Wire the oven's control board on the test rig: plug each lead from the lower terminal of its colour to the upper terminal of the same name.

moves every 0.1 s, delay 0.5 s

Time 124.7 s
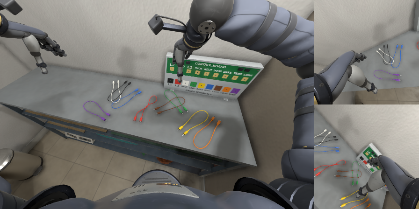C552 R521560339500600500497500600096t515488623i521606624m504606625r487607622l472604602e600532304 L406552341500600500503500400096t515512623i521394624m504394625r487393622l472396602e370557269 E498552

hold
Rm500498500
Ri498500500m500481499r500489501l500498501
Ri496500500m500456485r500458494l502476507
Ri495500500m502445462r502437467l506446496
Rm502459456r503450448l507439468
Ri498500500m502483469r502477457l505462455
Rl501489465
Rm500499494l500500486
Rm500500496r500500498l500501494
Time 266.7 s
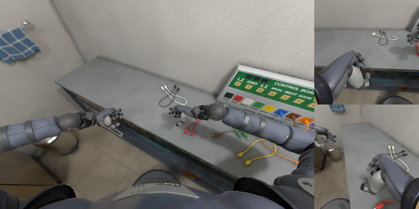C552 R521626320447582477460500592013t517527606i517567608m506544574r490540566l479540559e626583267 L453626318557582492485500401013t517473607i517433607m507456574r490460566l478461560e364558250 E498552

R512500476500482500500
R511500476500481500500
R513500475500481500500
R515500475499481500500
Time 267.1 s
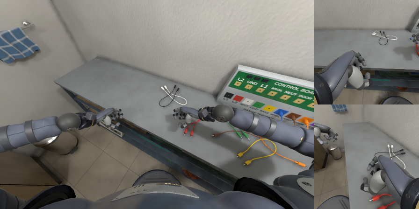C552 R528625315449582475456500590013t517527606i517567608m506544574r490540566l479540559e631576262 L453626318557582492485500401013t517473607i517433607m507456574r490460566l478461560e364558250 E498552

R517500475499481500500
R519500476500481500500l500499500
R521500476500481500500
R523500476500481500500
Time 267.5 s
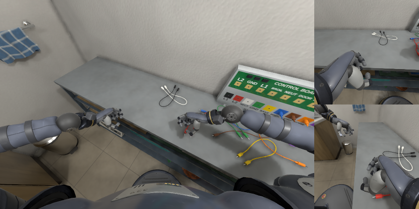C552 R535625304457582463434500575013t517527606i517567608m506544574r490540566l479540559e634570257 L453626318557582491485500401013t517473607i517433607m507456574r490460566l478461560e364558250 E498552

R524501477500481500500
R526501478500481500500
R528501479500481500500
R529501480499481500500
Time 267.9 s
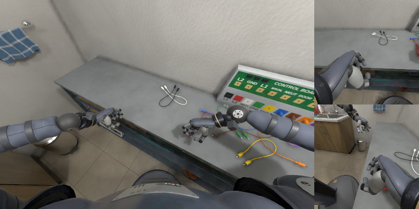C552 R542625293469582452416500554013t517527606i517567608m506544574r490540566l479539559e636567253 L452626318557582492485500401013t517473607i517433607m507456574r490460566l478461560e364558250 E498552

R531501481499482499500
R532501482500482499500
R533501482500481500500
R534501484500481500500
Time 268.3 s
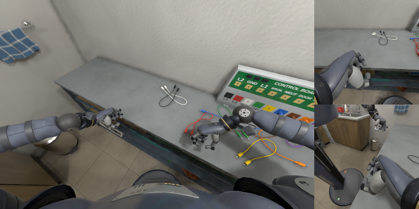C552 R553625283483582446404500529013t517527606i517567608m506544574r490540566l479539559e637563250 L452626318557582492485500401013t517473607i517433607m507456574r490460566l478461560e364558250 E498552

R535501486499481500500
R537501487499481499500
R537502489500481499500
R538502490500481500500
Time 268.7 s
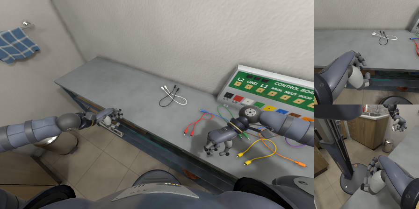C552 R565625275497582443400500506013t517527606i517567608m506544574r490540566l479539559e638560247 L452626318557582492485500401013t517473607i517433607m507456574r490460566l478461560e364558250 E498552

R538502492500482500500
R539502494500482499500
R539502495500481499500
R539502497500481499500
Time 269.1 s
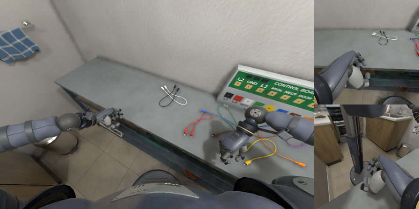C552 R581626268512582444403499478013t517527606i517567608m506544574r490540566l479539559e639557245 L452626318557582492485500401013t517473607i517433607m507456574r490460566l478461560e364558250 E498552

R539502499500481500500
R539502501500481500500
R538502503500481499500
R538503505500481499500
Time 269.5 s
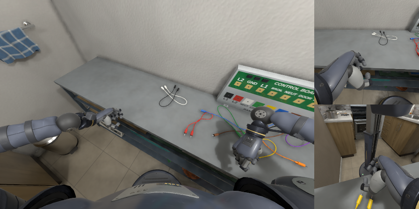C552 R600627264529582451414500449013t517527606i517567608m506544574r490540566l479539559e639554243 L452626318557582492485500401013t517473607i517433607m507456574r490460566l478461560e364558250 E498552

R538503506500482500500
R537503508500482500500
R536504509500481499500
R536505511500481499500
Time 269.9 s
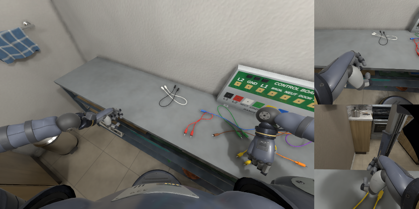C552 R617628264541582461431500427013t517527606i517567608m506544574r490540566l479539559e639552242 L452626318557582492485500401013t517473607i517433607m507456574r490460566l478461560e364558250 E498552

R536505512500481500500
R538507511501483500500
R540509507501486500500
R537510500500492500500
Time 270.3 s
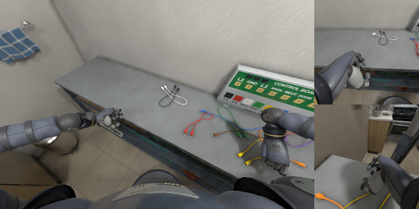C552 R634629267550582473453500412013t517527606i517567608m506544574r490540566l479539559e639551241 L452626318557582492485500401013t517473607i517433607m507456574r490460566l478461560e364558250 E498552

R530510496500497499500
R521510495
R513508496
R506505499
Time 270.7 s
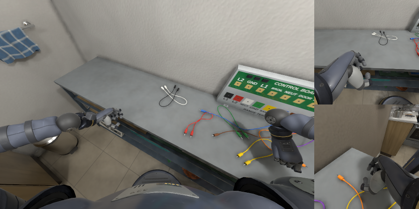C552 R651632272556582488478500402013t517527606i517567608m506544574r490540566l479539559e639551241 L452626318557582492485500401013t517473607i517433607m507456574r490460566l478461560e364558250 E498552

hold
hold
hold
hold
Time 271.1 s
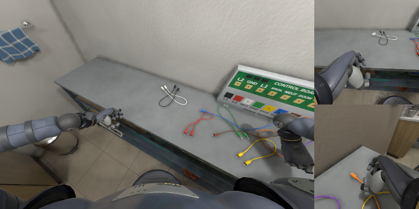C552 R663635272557582492486500401013t517527606i517567608m506544574r490540566l479539559e639551241 L452626318557582492485500401013t517473607i517433607m507456574r490460566l478461560e364558250 E498552

hold
hold
R499500500
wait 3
R504504502500506501500
R509508503500513501500
R512509503500517500500
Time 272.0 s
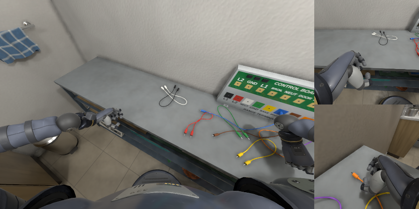C552 R665637271557582492486500401013t517527606i517567608m506544574r490540566l479539559e639551241 L452626318557582492485500401013t517473607i517433607m507456574r490460566l478461560e364558250 E498552

R513509503500518500500
R514510501500516500500
R514511499500512500500
R513512496500507500500
R511513495e498506507
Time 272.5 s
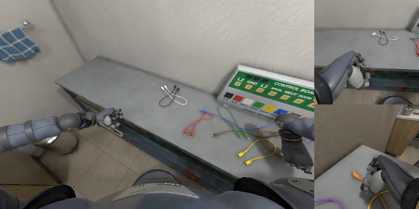C552 R667639272555582487477500403013t517527606i517567608m506544574r490540566l479539559e639554243 L453626318557582492485500401013t517473607i517433607m507456574r490460566l478461560e364558250 E498552

R508512496
R504509498
R501505498
hold
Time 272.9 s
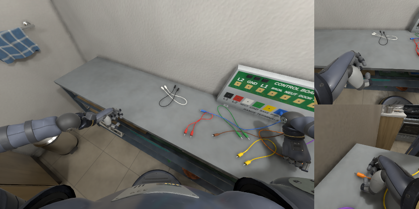C552 R673643271551582474455500411013t517527606i517567608m506544574r490540566l479539559e638563247 L452626318557582492485500401013t517473607i517433607m507456574r490460566l478461560e364558250 E498552

R500500500
Rt500505500i500495500
hold
Ri500495500
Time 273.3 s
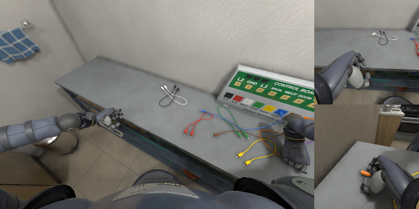C552 R676648270550582473453500412013t517527606i517567608m506544574r490540566l479539559e637565249 L452626318557582492485500401013t517473607i517433607m507456574r490460566l478461560e364558250 E498552

Ri500495500
Rt500501500i500495500
Rt501502500i501495500
Rt500503500
